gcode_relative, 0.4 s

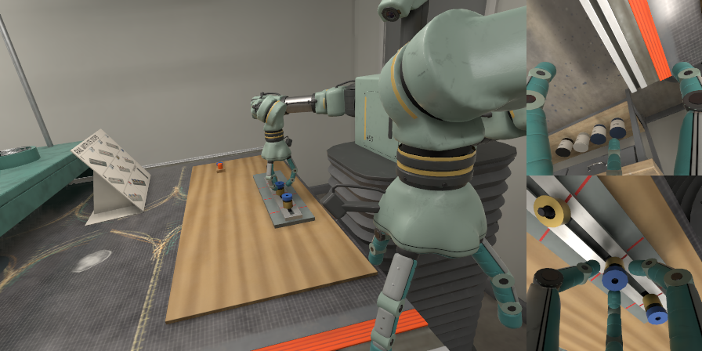R 356 -167 71, 0 0 -100, -29 96 0, 41, tips 0 -28 147, 25 15 146, -25 14 147. L 345 463 175, 0 0 -100, 0 -100 0, 142, tips 0 82 147, 71 -41 147, -71 -41 147. Base. Camera 530 668 436, -14 -92 -36, -98 19 -12

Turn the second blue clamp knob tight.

T1 G91 G1 X-0.1 Y0.2 Z-0.4 A0.3 B-0.2 C47.6 S40.8
